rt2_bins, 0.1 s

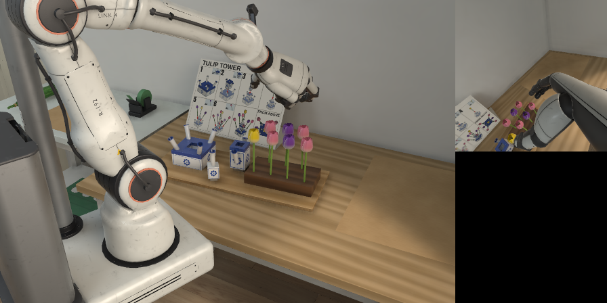R 557 94 397, 36 64 -68, 74 -64 -21, 113, tips 22 -1 177, 33 131 178, 9 135 178, -14 57 94, -30 55 85. Base. Camera -253 -751 850, 52 70 -49, 79 -61 -2

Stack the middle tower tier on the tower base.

0 131 141 135 128 128 128 84 128 132 128 128 125 128 128 125 128 128 128 128 128 128 128 128 128 128
